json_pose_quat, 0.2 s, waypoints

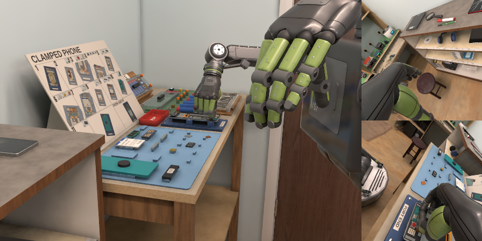R 288 -405 30, -1 0 -100, 34 94 0, 0, tips 17 41 107, 19 53 109, 6 43 74, -10 40 66, -21 39 60. L 295 369 277, 0 1 -100, -83 -55 -1, 96, tips 15 12 123, 21 -106 124, 4 -106 125, -13 -107 122, -28 -104 102. Base. Camera 439 792 388, -4 -96 -29, -100 4 1
{"right": {"position": [0.288, -0.405, 0.030], "rotation": [0.004, -0.171, -0.985, -0.001], "gripper": 0.000, "thumb": [0.017, 0.041, 0.107], "index": [0.019, 0.053, 0.109], "middle": [0.006, 0.043, 0.074], "ring": [-0.010, 0.040, 0.066], "little": [-0.021, 0.039, 0.060]}, "left": {"position": [0.295, 0.369, 0.277], "rotation": [0.003, -0.882, 0.472, 0.000], "gripper": 0.096, "thumb": [0.015, 0.012, 0.123], "index": [0.021, -0.106, 0.124], "middle": [0.004, -0.106, 0.125], "ring": [-0.013, -0.107, 0.122], "little": [-0.028, -0.104, 0.102]}, "base": [0.000, 0.000, 0.000]}

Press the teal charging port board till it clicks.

{"right": {"position": [0.288, -0.406, 0.027], "gripper": 0.001, "thumb": [0.018, 0.043, 0.106], "index": [0.020, 0.049, 0.106], "middle": [0.006, 0.043, 0.071], "ring": [-0.010, 0.040, 0.064], "little": [-0.021, 0.039, 0.058]}}
